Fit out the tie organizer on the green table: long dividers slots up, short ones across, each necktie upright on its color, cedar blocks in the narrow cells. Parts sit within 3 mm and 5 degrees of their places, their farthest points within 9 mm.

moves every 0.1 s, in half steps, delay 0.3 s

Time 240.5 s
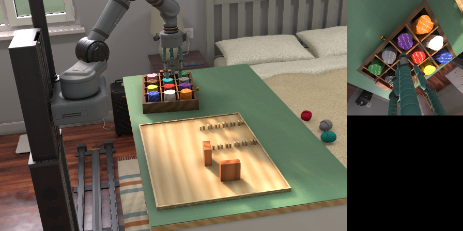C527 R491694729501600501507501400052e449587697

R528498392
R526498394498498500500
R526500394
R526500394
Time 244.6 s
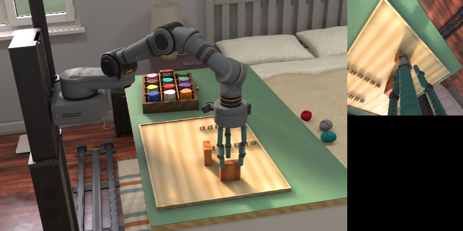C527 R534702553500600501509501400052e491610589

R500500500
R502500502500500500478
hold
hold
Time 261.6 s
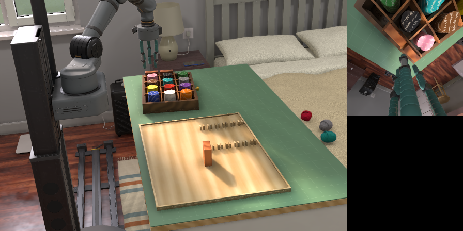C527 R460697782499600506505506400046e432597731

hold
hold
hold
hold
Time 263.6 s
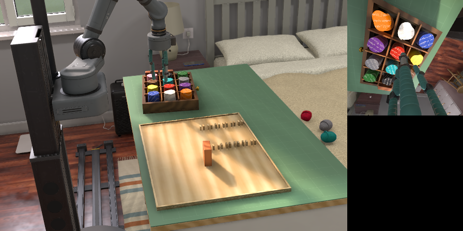C527 R477692720499600506458505409052e438579697

R529500398497524503500
R527500398496524501500
R531500397496524501500
R531500397498524500500
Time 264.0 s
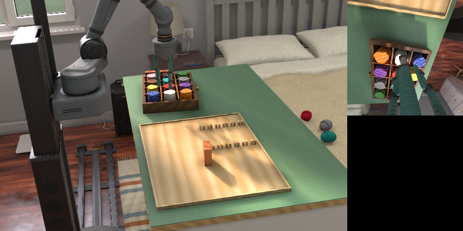C527 R483692697499600505442503418052e441578687

R531500397498524500500
R529500398496522501500
R529500398496522501500
R531502397498524500500
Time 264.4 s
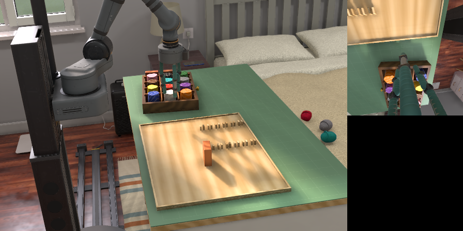C527 R490692674499600504428502430052e447577676

R531502395498524500500
R531502395498524498500
R529502398498524498500
R529502398498524500500
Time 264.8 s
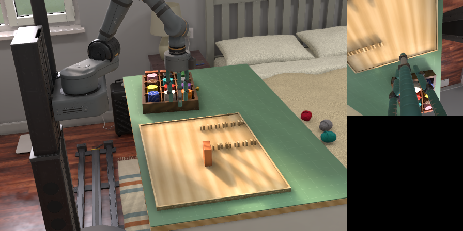C527 R496692651499600503417501444052e455579664

R531502397498524500500
R531502397498524500500
R529502398498524498500
R529504398498524498500
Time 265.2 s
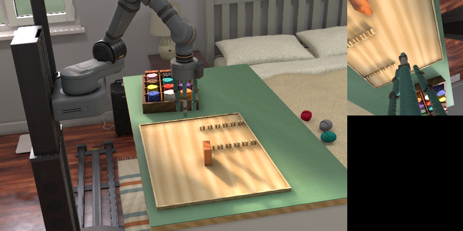C527 R503692628499600502408500460052e463582650

R531504397498524498500
R531506397498522498500
R528508402498522498500e526538439
R523508415498520498500e523532444
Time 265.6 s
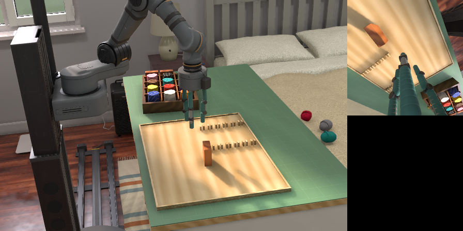C527 R509693605499600502402500478052e471587635

R520508432498516498500e519524453
R515512454498510498500
R509514474498506498500
R504510491
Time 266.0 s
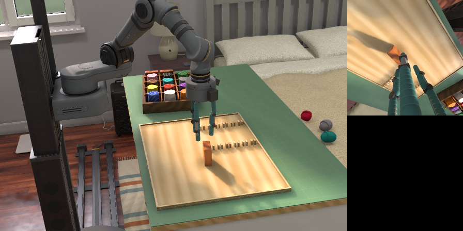C527 R514695586500600501400500493052e476594622

hold
hold
hold
hold
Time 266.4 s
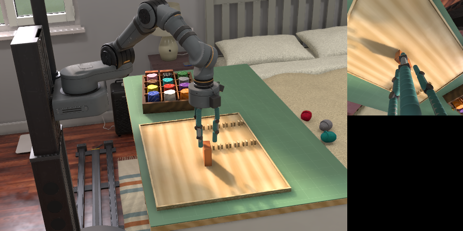C527 R515697583500600500400500496052e478596620

R500514500500502500500
R502528500
R502530500
R500524500
R498512502
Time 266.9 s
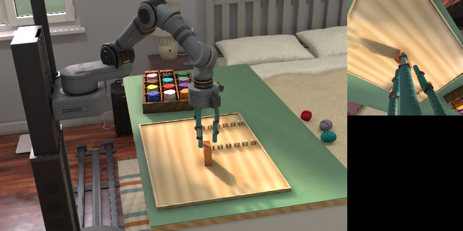C527 R515699583500600500400500496052e478597619

hold
R500500500
R502500500500500500478
hold
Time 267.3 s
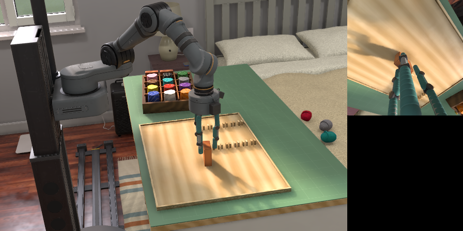C527 R515703583500600500400500496052e479599619

R500500500
hold
hold
hold
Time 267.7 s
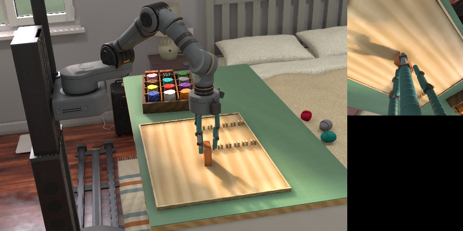C527 R516703583500600500400500496045e479599619

hold
hold
hold
hold
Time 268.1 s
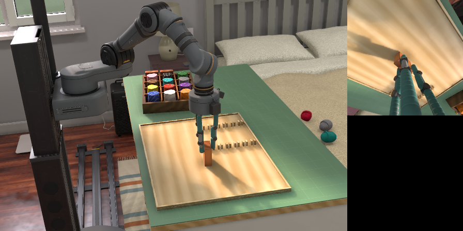C527 R515703583500600500400500496037e479599619

R500476500500500500504
R499450506
R497444533500492500500
R493450563500484500500
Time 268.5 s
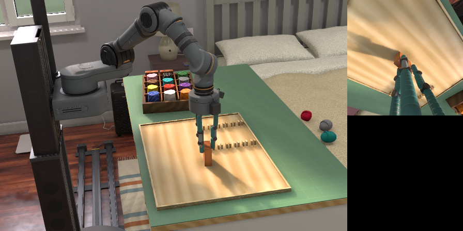C527 R515703583500600500400500496037e479598619

R490460586500480502500
R489468601500476502500
R490478604500474502500
R488482607500474502500
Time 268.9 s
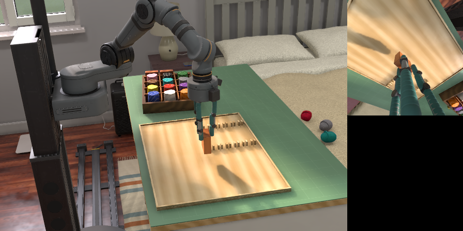C527 R515691592501600500401501489037e474590630

R489484609502474502500
R491486608502474500500
R490488606502474500500
R490490606502474502500
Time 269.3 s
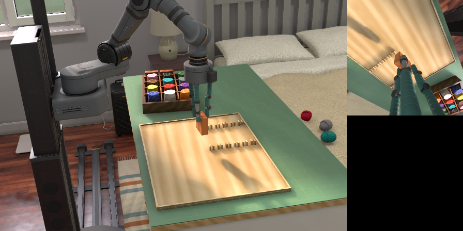C527 R512686616501600499405500469037e468583646

R491490608500474502500
R490492606500474500500
R489492609502474500500
R489492609502474500500
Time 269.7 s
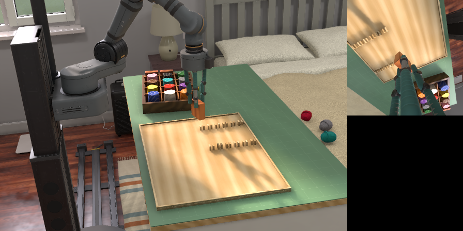C527 R510684639500600500413500451037e462580660

R488494607500474502500
R490496606502474502500
R491496608502474500500e482506551
R491496608502474500500e483508553
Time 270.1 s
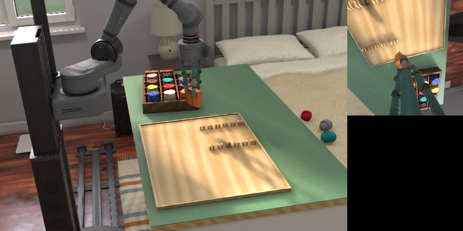C527 R508682664501600500424500434037e457578672

R489496609502474500500
R490496606502474500500
R492498606500474500500
R491498608502474500500
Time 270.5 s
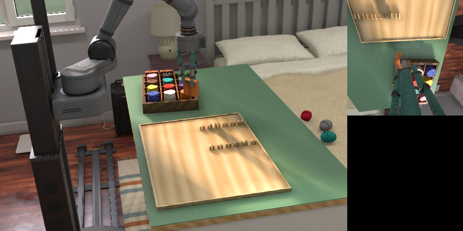C527 R506681688500600500439500421037e454580684

R489498609502474498500
R488498607502474498500
R490500606502474500500
R493500608502474500500
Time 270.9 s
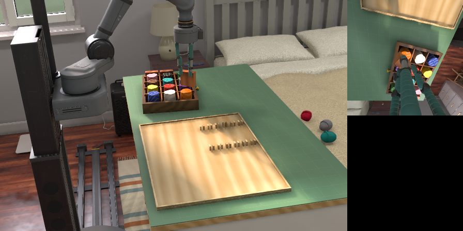C527 R504681712500600500456500410037e453582695

R493500608502474500500
R491502608502474500500
R491504608502474500500
R490504606504474499500
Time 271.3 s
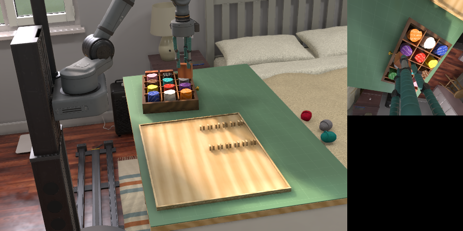C527 R502681736500600500475500403037e455588707

R493504600504476499500
R495506589502478500500
R496512568502484500500
R498518546502490500500
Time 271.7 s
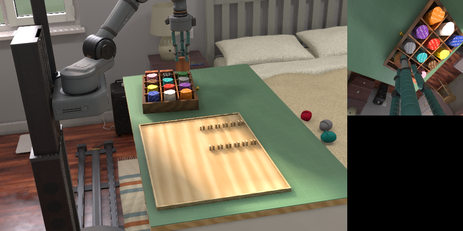C527 R499681759500600500495500400037e458599720

R501524522
R502526508502498500500
R502516500
hold
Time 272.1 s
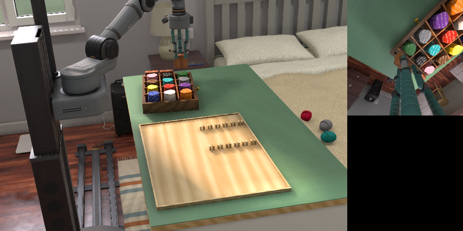C527 R498685773500600500506500400037e460609727

R500498500
hold
hold
hold
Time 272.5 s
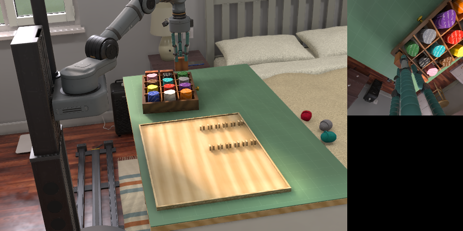C527 R499687773501600501506501400037e460609727

hold
R500500500
R500504502
R502506502498500500500
R503508503
R502508502
R500508500
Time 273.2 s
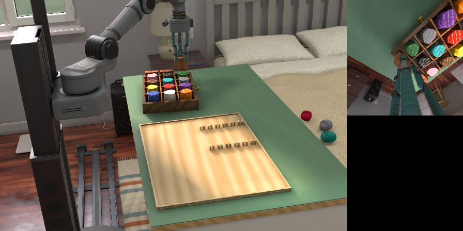C527 R499688773500600501506501400037e461610728

R500506500
R500508500
R500510500
R498510498
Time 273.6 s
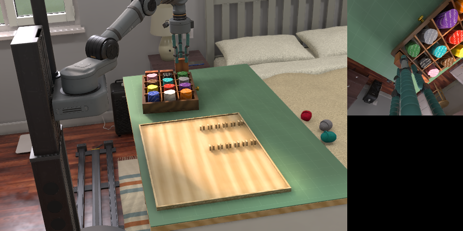C527 R499690774500600500506500400037e461611728

R497510497
R498510498
R500510500
R500510500
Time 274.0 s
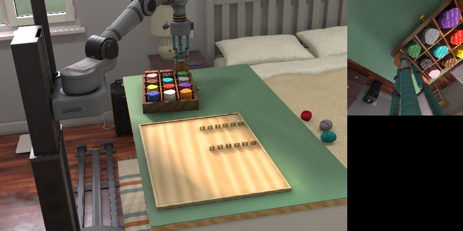C527 R499692773500600500506500400037e461611728

R500510502
R500510502
R500510500
R500512500
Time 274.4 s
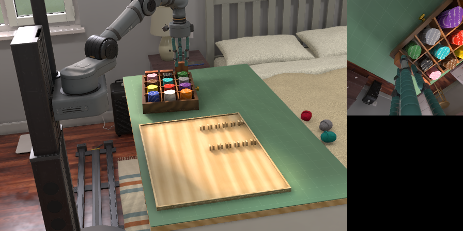C527 R499694773500600500506500400037e461612729

R500512500
R500510500
R500510500
R500510500
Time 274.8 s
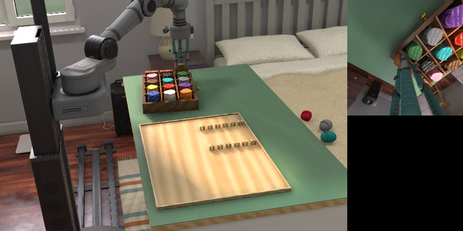C527 R499697773500600500506500400037e461613729

R502510500
R502510500
R500510500
R498510500
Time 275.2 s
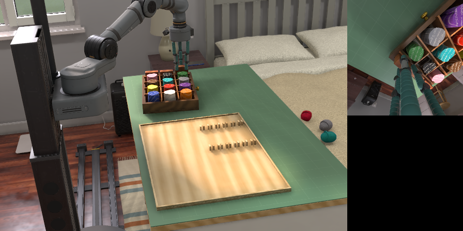C527 R499699773500600500506500400037e461613729

R500510500
R500510500
R500510500
hold
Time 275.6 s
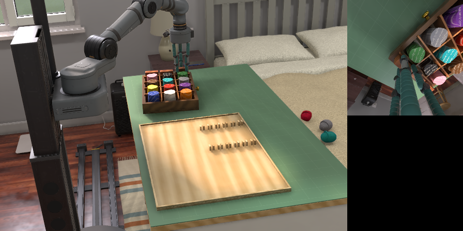C527 R499702773500600500506500400037e461614730

hold
R500500500500500500510
R500502500498500500509
hold
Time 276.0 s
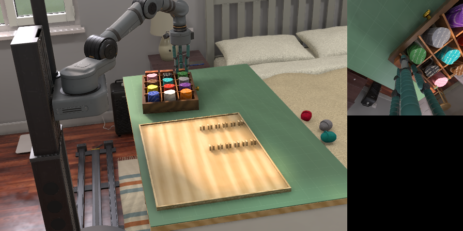C527 R499703773500600500506500400037e461615730

R500500500
hold
hold
hold
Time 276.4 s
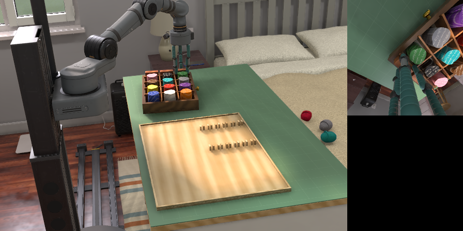C527 R499704773500600499506499400046e461616730

R500476500502500500500
R498452500
R491432498
R485424497500500500540e482470492
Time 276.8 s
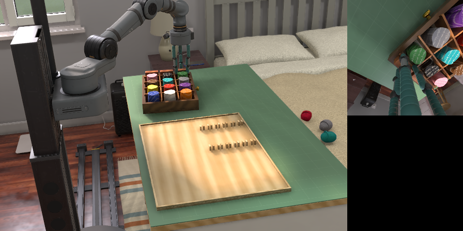C527 R499702773500600500506500400046e461614730

R481428496500500500540
R474442495498500500540
R479460496498500500539
R487474497
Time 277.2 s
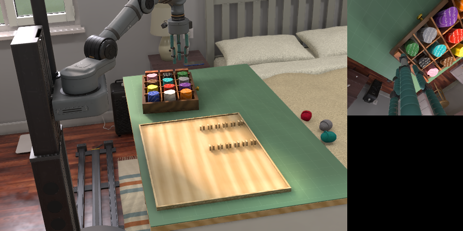C527 R496686773501600501506501400051e458607727

R493488497
R498496500
hold
hold
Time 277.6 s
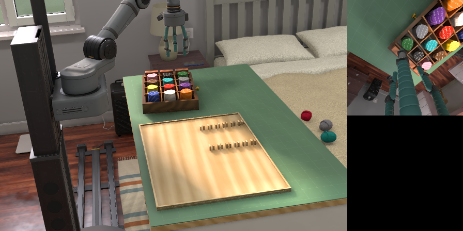C527 R493679772501600500506500400086e455603726

hold
hold
hold
hold
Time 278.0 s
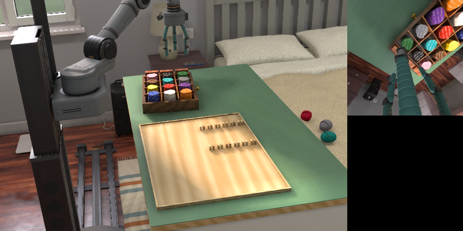C527 R493679772501600500506500400090e455603726

hold
hold
hold
hold
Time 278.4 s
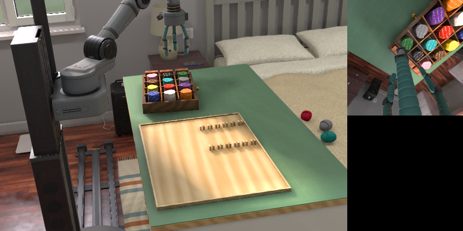C527 R493679772501600500506500400090e455603726

hold
hold
hold
hold
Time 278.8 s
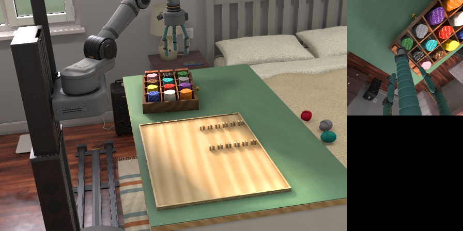C527 R493679772501600500506500400090e455603726

done
